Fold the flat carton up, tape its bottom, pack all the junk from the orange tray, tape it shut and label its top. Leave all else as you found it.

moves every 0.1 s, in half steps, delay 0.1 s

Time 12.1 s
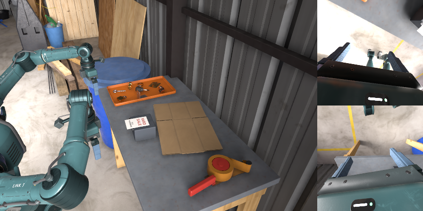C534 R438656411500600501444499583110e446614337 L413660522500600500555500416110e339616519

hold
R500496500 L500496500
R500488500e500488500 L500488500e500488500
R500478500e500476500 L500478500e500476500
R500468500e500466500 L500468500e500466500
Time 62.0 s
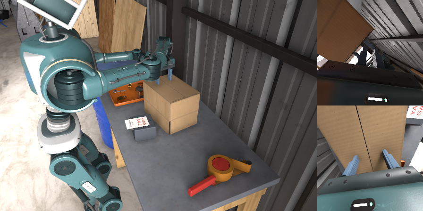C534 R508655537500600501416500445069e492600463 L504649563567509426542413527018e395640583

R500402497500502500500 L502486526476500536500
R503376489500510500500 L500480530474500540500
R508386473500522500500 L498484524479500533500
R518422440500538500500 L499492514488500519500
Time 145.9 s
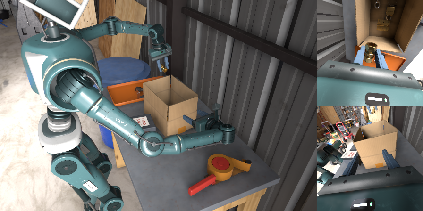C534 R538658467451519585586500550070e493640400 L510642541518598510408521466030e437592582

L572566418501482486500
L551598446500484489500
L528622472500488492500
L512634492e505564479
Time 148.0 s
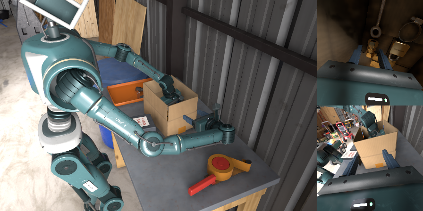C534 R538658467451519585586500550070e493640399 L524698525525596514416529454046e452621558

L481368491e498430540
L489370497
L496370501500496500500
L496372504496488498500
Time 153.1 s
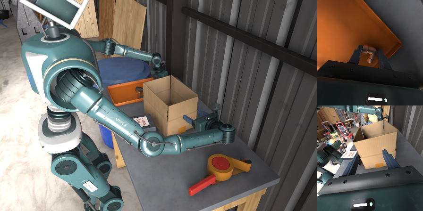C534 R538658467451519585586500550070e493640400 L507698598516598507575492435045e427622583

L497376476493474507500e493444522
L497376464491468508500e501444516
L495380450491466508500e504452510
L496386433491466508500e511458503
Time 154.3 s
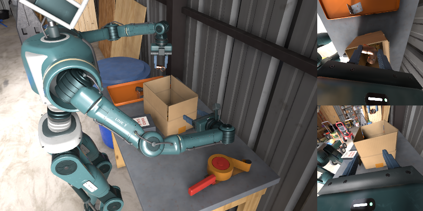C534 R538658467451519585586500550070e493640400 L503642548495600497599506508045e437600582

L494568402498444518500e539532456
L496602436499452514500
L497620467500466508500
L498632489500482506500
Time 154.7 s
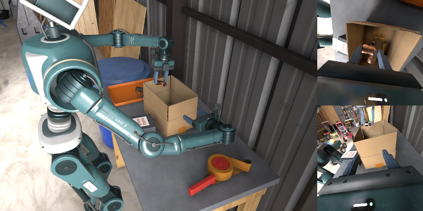C534 R538658467451519585586500550070e493641399 L502658530484598492589517543045e446607573

L501630499
L501626501
L501616501e494546478
L500590503e497532481
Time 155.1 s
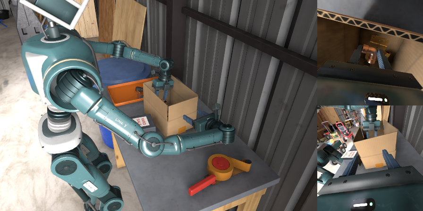C534 R538658467451519585586500550070e493641399 L502686529483598491586520547045e445621568

L500562503e498522486
L500532500
hold
hold
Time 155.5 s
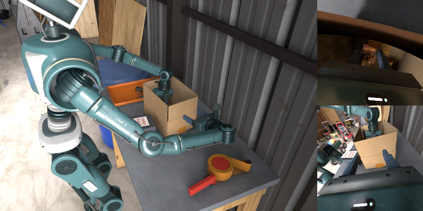C534 R538658467451519585586500550070e493640400 L502697529483598491586519547045e444626565

hold
hold
hold
L500498500
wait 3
L500500500500500500516
hold
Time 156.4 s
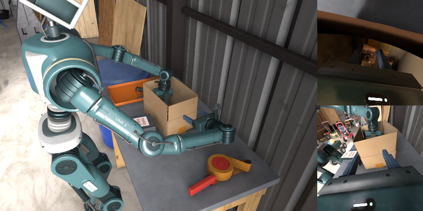C534 R538658467451519585586500550070e493640400 L502697529483598491586519547045e444626565

hold
hold
hold
hold
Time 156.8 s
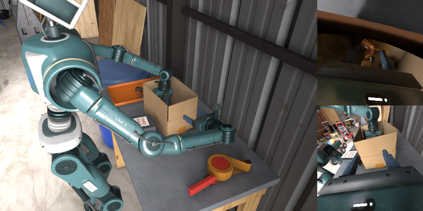C534 R538658467451519585586500550070e493640400 L502697529483598491586519547061e444626565

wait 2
L510448505500500500504
L517394509
L514370506
L504372502e510438520
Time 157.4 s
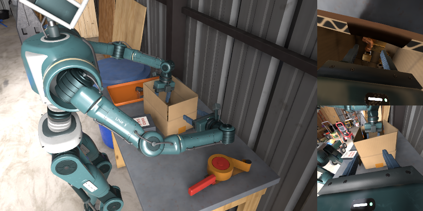C534 R538658467451519585586500550070e493640400 L504683530484598491586519547065e445621567

L500376503499508499500
L494382508497518497500
L485400519498538491500
L474418534496558487500
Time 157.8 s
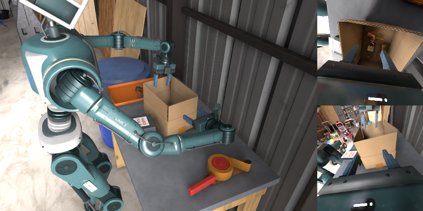C534 R538658467451519585586500550070e493640400 L504657531485599492591517538065e446609571

L459446553498570486500
L445472570499572487500
L434496585500570489500
L428512593500570489500e397496568
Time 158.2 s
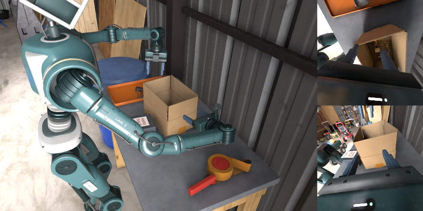C534 R538658467451519585586500550070e493640400 L494647544493600496599506489065e436604582

L425526596502568490500
L424534597503564492500
L425542593505562490500
L427546592506562492500
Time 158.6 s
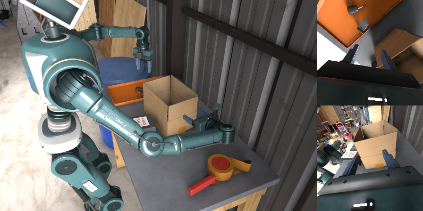C534 R538658467451519585586500550070e493641399 L478653565501600499582499443065e412604595

L427550592507564493500
L432550589509566492500
L438548581512568492500
L445544570513572493500
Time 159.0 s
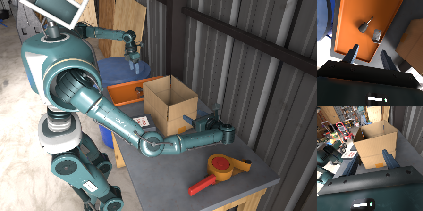C534 R538658467451519585586500550070e493641399 L463663584508600503547499412065e387603599

L459534553514572495500
L473524538514568495500
L486512521510544496500
L495504507
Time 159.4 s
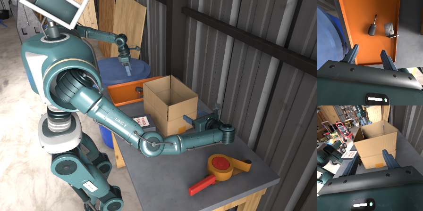C534 R538658467451519585586500550070e493641399 L455670594515599506499507400065e373601598

hold
hold
L523542501500500500495
L547582503500502500500e559534505
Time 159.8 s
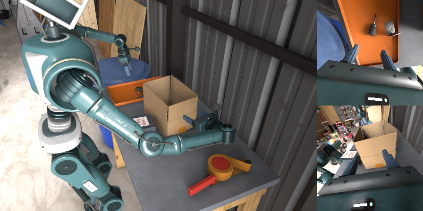C534 R538658467451519585586500550070e493641399 L455670595516598507497508400065e372600598

L557602502500504500500e573540503
L554598505
L541590503501502499500
L527580503
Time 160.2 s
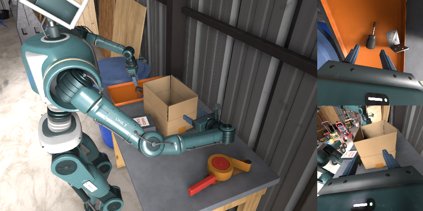C534 R538658467451519585586500550070e493640400 L466692595516598506495507400060e386608598

L517560504
L508540503500500500500
L503518500
L500504500
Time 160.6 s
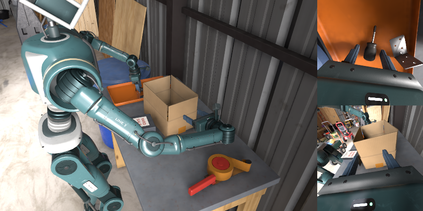C534 R538658467451519585586500550070e493640400 L469703596516599506494508400060e393615596

hold
hold
L500500500500500500460
L500500500500500500460
L500500500500500500460
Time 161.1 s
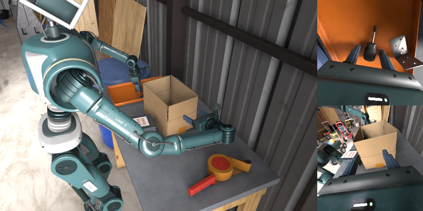C534 R538658467451519585586500550070e493640400 L469703596516598507494508400051e393615596

L500500500500500500460
L500500500500500500462
hold
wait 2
L503458497500494500500
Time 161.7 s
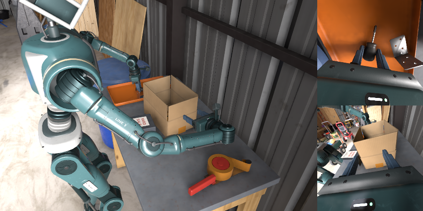C534 R538658467451519585586500550070e493640400 L469703596516598507494508400035e393615596

L505414493497486500500
L511384485494470500500
L515376472492456500500
L524378459490448501500
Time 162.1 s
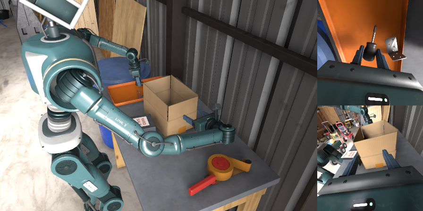C534 R538658467451519585586500550070e493640400 L470688594516599507506506400035e390610598

L532384443490444501500e537476502
L543394428490444501500e558478498
L549408420490444501500
L556420410490444501500
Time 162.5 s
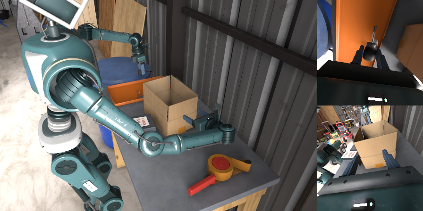C534 R538658467451519585586500550070e493640400 L477663583513599506544499410035e397605598

L560430402491444502500
L564442395493442501500
L566454394493442501500
L569466388493440501500e604492445
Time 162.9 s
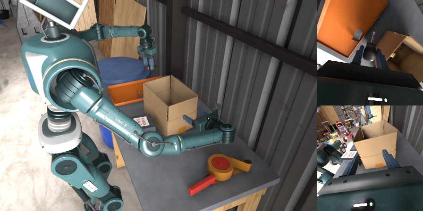C534 R538658467451519585586500550070e493640399 L489648563509600504577496436035e417604593

L570476387493438501500e606486432
L570492387493436501500
L567508390494434503500
L563528397494428503500
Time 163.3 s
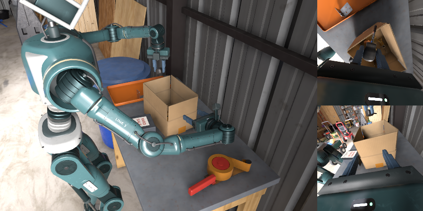C534 R538658467451519585586500550070e493641399 L504643539505600502597496476035e440602579

L555550409496426501500
L541574432496428501500
L527596459496436501500
L514618479497456500500e504550472
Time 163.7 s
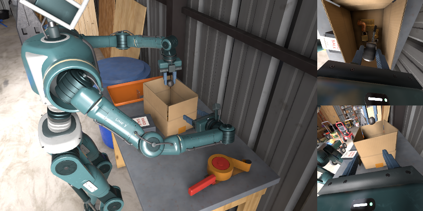C534 R538658467451519585586500550070e493641399 L516652519501600501596499529035e454607562

L506630495500480500500
L501632501500494500500
L500624503
L500594503
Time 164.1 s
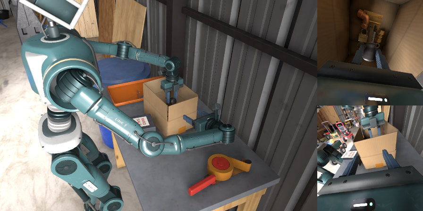C534 R538658467451519585586500550070e493640400 L518679516500600500588500548035e454619555

L499566501
L499532501
L500510500
L500500500
